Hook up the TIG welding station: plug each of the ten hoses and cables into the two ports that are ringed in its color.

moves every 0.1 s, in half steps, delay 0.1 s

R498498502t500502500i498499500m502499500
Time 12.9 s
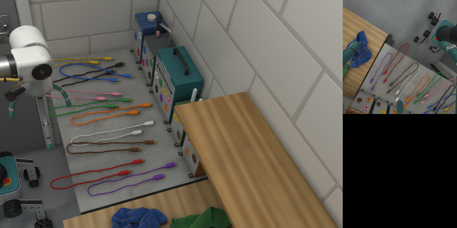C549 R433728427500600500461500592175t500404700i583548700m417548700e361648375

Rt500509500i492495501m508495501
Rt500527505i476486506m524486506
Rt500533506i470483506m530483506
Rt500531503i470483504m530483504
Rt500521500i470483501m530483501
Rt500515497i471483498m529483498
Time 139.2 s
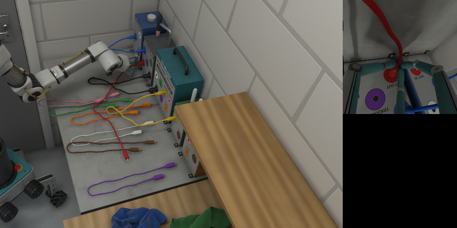C549 R492830616535562570472436571008t500484700i507504699m494505699e388790518

Ri483491493m515489493
Rt500515494i481490491m518488491
R497494503i480490491
R496494507
R499492510t500515495
R503492511
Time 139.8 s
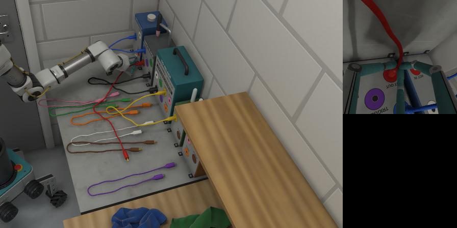C549 R492830616535562570472436571002t500486698i504501698m497503698e388790518

Rt500516494i479490490m519488490
Rt500518493i476488488m521486488
Rt500521492i474486487m524485487
Rt500522492i472486486m525484486
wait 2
R508496502
R511498503
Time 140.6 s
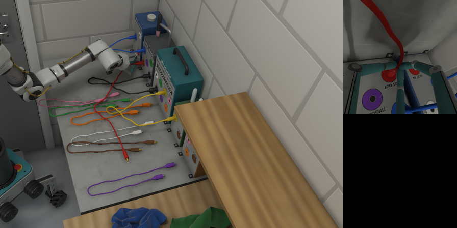C549 R491830617535562570472436571002t500487698i504501698m498503698e388789519

R517498505
R520496508
R522494509
R524492509e517490513
R525490507
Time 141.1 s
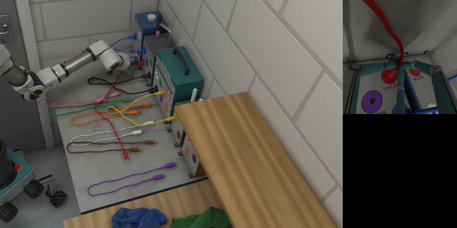C549 R492831618534563570472436571002t500487698i505501698m498503698e390789519

R525490507
hold
Ri472491486
hold
Rt500496502i500508502m487500504
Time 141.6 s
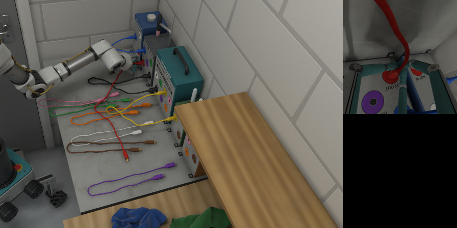C549 R494831619534563570472436571004t500490697i505495698m506504695e391788521

Rt500499502
hold
Rt500493499i505507500m492505501
Rt500496498i504506499m496506499
Rt500496498i503507499m497508498
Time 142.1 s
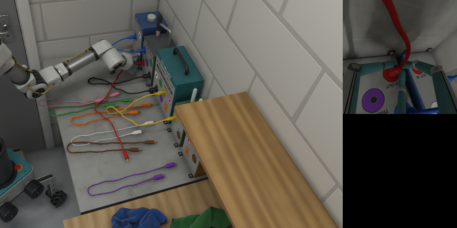C549 R496830619535562570472436571014t500481699i508504700m493510699e392788521

Rt500496498i506505500m494506500
Rt500494498i506502500m493503501
Rt500491500
Rt500490502i501499501
Rt500492502m497497500
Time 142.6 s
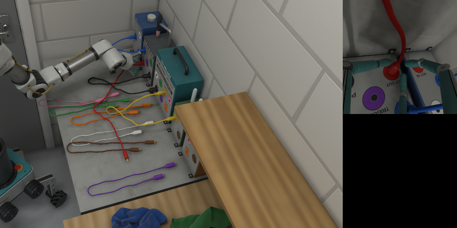C549 R496830619535562570472436571033t500472697i515510699m486517699e392788521

Ri500499500m497496500
Rt500498501m497496501
Rm498498501
Rm498499500
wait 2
Ri493496501m506496501
hold
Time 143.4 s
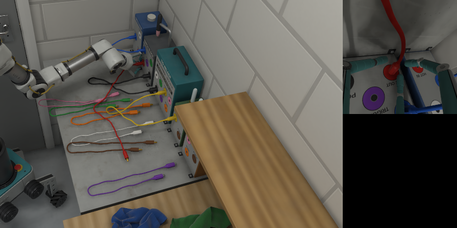C549 R496830619535562570472436571037t500465700i515509699m481512699e392788521

Ri493496500m507495500
Rm507495499
hold
hold
hold
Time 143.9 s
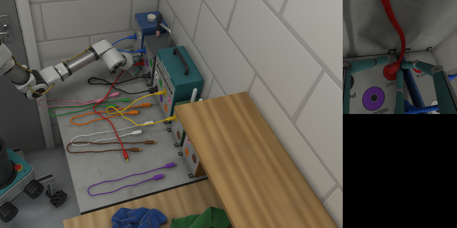C549 R496830619535562570472436571023t500465700i508504700m491505700e392788521

hold
hold
R499492504499498502500
R500486506499496504500
hold
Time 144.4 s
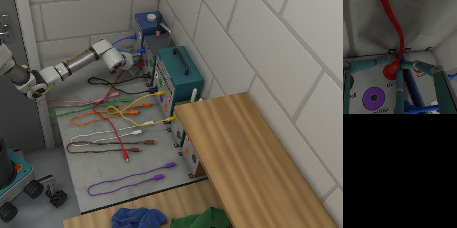C549 R496830619535562570472436571022t500465700i507504700m492504699e392788521

R499492504499496502500
hold
hold
hold
R498496499
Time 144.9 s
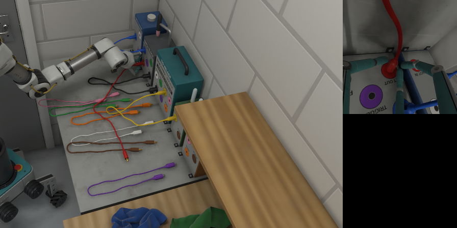C549 R496829620532563571471435571022t500465700i507504700m492504699e394787521

Rt500503500i497498500m502499500
R497498497500502500500t500505500i495497500m504498500
R497500495501502498500t500505500m504498500
R496502493t500505500m504498500
R498502493t500505500
R498500493t500505500
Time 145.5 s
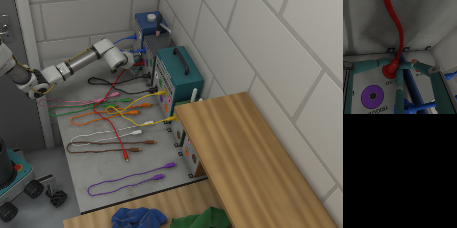C549 R496829619533563571471435571014t500471700i505502700m495502700e393787521

Rt500505500
Rt500506498i489495495m510495495
Rt500518494i474486487m525486487
Rt500529488i461479476m538478476
Rt500531488i459478474m540477474
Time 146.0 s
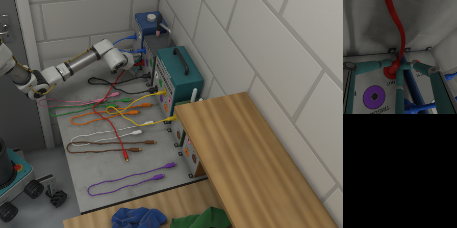C549 R496829619533562571471435571008t500477699i504501700m496502699e393787520

R495494503m541477474
R496494505
hold
Rm540477474
hold
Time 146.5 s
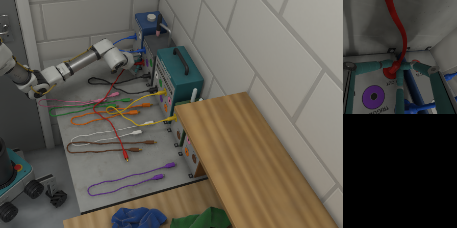C549 R496829619533563570471436571006t500478698i503501700m497502699e393787521

hold
R503496505t500540482i448471460m551470461
R508496509t500543480i445470456m554469457
R512496510
R517494512i445469455m554468456
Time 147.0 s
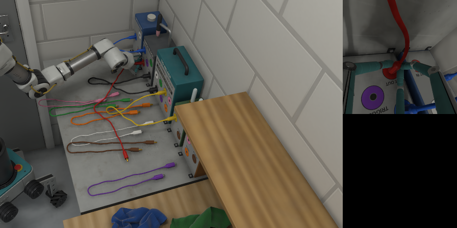C549 R496829620533563570472436571005t500480696i503501700m497503699e394787521

R520492510
R524492511t500541482
Rm553468457
R519490508i443472455m550468459
Rt500538483i448480461m530468469
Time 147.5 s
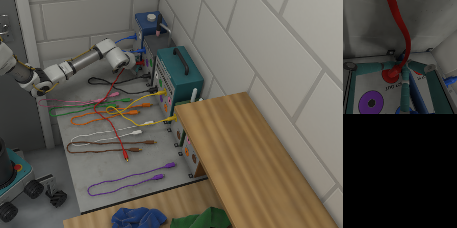C549 R497832622532564570472436571021t500484695i497490695m524504689e396786522

Rt500538483i453481463m524468473
hold
Rm524468472
R497494497500500500500
hold
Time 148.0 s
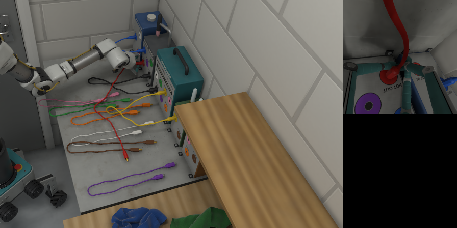C549 R497832623531564571472435571023t500485695i494489694m527503689e396786522

Rt500538483i456481464
Ri463483468m523470472
Rt500530485i467485472
hold
Rt500519492i481492485m515481484
Rt500499502i508507503m487497503
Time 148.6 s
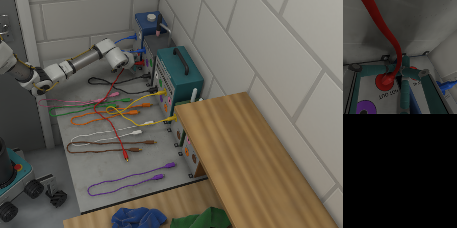C549 R494834624529564571473435571024t500495693i481486689m526498688e396786523

Rt500485505i526517508m469508510
R517482486t500483505i527518508m468508510
Rt500483503i528519507m476508506
Rt500486501i520515504m483504502
Rt500484501i516511502m483506501
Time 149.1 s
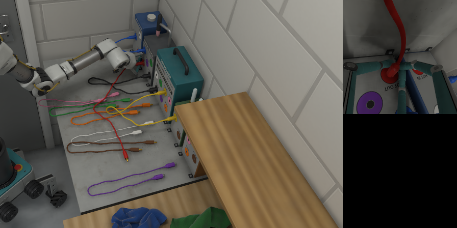C549 R498832622531563571472435571014t500477698i507503697m494508699e397785522

Rt500482501i516509502m482507500
Rt500484501i515508501m478510500
Rt500492500m477511500
Rt500499500i505503500m476511501
Rt500503500m476510501
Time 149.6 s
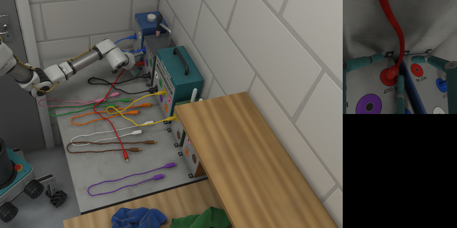C549 R496833622531564570472435571059t500453700i531518699m479514698e396786522

Rt500504500m475510501
Rt500504500m474511501
Rt500504500m473511501
Rt500504500m471511501
Rt500504500m470512502
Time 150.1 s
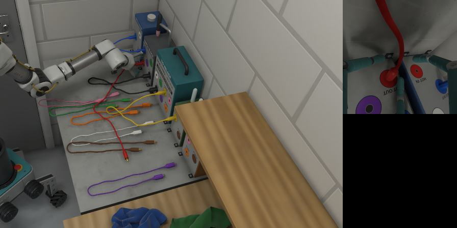C549 R496833622531564571472435571059t500459700i533518699m475516698e395786522

Rm469512502
Rt500501500m467513502
Rm466513502
Rm465514501
Rm464514501
Rm462515501
Rm461515501
Rm460516501
Rm459516501
Rm458516501
hold
Rm457516500
hold
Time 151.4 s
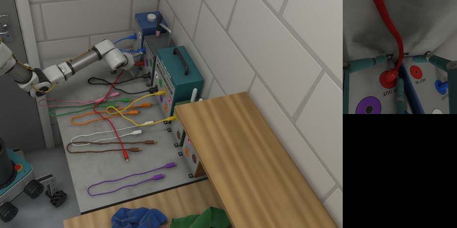C549 R495833622531564570472435571059t500462700i533518699m472517698e395786522

Rm457517499
Rm456517499
hold
Rm455517499
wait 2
Rt500502500i484491501m500500501
Ri485492502
Ri484491501
Ri486492499m494501501
Rm494501501
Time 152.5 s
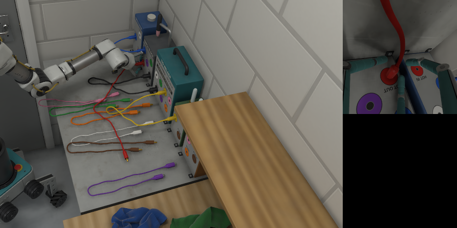C549 R497832622532563571472435570040t500464700i516509701m481515698e396786522

Rm495501501
Rm496501501
Rm496501501
Rm497500501
Rm497500501
Rm498500501
hold
Rm498500501
Rm498500501
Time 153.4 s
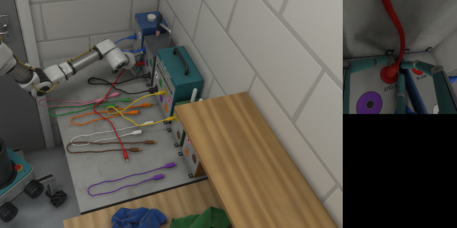C549 R497832622532563571472435570030t500464700i508504700m484513698e396786522

Ri508505500m497502500
Rm495503500
Rm493504499
Ri502501500m491505500
Rm489506501
Rm488506503
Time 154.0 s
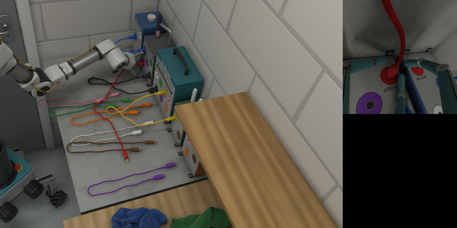C549 R497832622532563571472435571037t500464700i515509700m484513697e396786522

Rm487506504
hold
Rm489505504
Rm491504503
Rm493503502
Rm494503501
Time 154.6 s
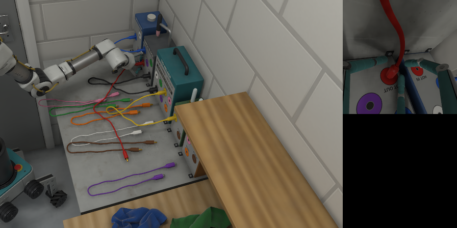C549 R497832622532563571472435571039t500464700i515509700m481514700e396786522

Rm494503500
Rm495502499
Rm495502498
Ri492495500m497498500
Rm508490503
hold
Rm507492502
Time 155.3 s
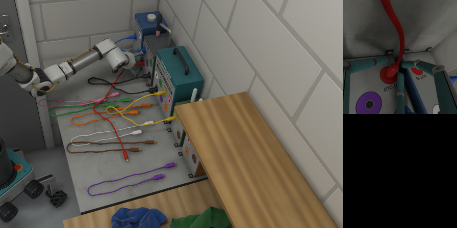C549 R497832623532563571472435570028t500464700i508505700m486508700e396786522

hold
hold
Rm501499500
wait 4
R496496499501500498500
R496496501499502496500
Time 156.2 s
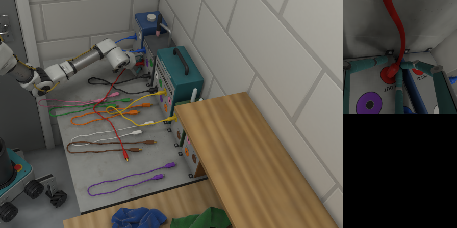C549 R497832623531564570472435571022t500464700i507504700m492502701e397785523

R496496501500502494500
hold
R496498499501502498500
hold
hold
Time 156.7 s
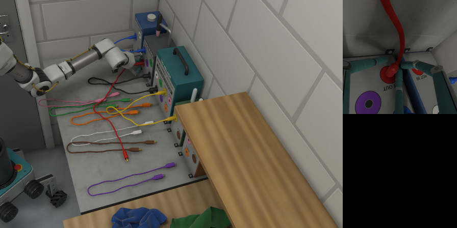C549 R497832623534563570471436571022t500464700i507504700m492502701e395786523

hold
R499482489
R501468477
R494464471501500498500
R483470472
R476478476501500498500
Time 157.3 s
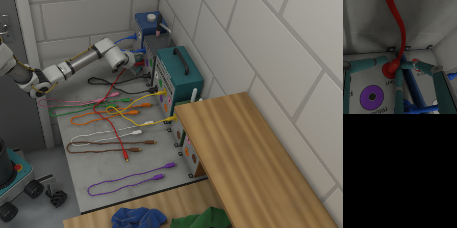C549 R497829620534563570472436571022t500464700i507504700m492502701e394787521

R473484479501502498500
R479488485
hold
hold
hold
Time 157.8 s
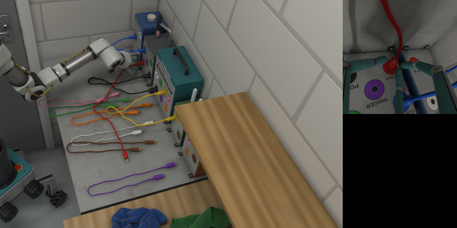C549 R494826616535562570472436571022t500464700i507504700m492502701e390789519

hold
R492504498t500505500m501502499
R489512497
R487520496t500505500
R487520496t500505500
R489514497t500505500
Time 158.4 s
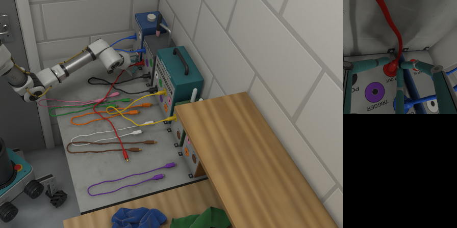C549 R493827616535562570472436571019t500469700i507504700m493504700e389789518

R492508498t500505500
Rt500505500
Rt500505500
Rt500505500
Rt500505500
